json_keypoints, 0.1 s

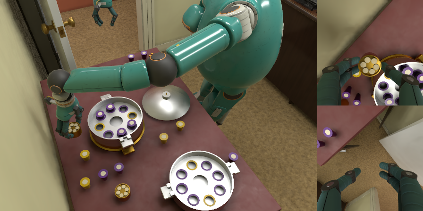R 582 -124 942, 0 2 -100, 100 -6 0, 42, tips 0 -31 145, 12 29 147, -12 29 147. L 550 507 906, 9 -2 -100, -28 -96 -1, 45, tips 0 32 146, 12 -30 147, -12 -30 146. Base. Camera 175 1037 1680, 8 -65 -75, -99 -12 0
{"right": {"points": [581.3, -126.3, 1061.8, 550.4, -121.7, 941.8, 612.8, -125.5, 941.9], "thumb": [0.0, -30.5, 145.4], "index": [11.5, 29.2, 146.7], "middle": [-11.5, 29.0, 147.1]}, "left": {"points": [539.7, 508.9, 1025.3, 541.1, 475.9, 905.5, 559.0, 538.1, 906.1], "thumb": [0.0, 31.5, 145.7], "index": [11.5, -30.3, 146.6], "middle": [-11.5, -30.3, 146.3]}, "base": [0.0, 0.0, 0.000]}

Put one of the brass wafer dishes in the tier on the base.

{"right": {"points": [580.8, -126.1, 1061.2, 549.9, -121.5, 941.3, 612.2, -125.3, 941.3], "thumb": [0.0, -29.9, 145.4], "index": [11.5, 28.6, 146.6], "middle": [-11.5, 28.7, 147.0]}, "left": {"points": [504.7, 484.9, 1051.4, 507.7, 458.8, 931.7, 521.5, 506.5, 931.9], "thumb": [0.0, 27.1, 145.0], "index": [11.5, -27.4, 146.1], "middle": [-11.5, -26.8, 145.8]}, "base": [0.0, 0.1, 0.000]}
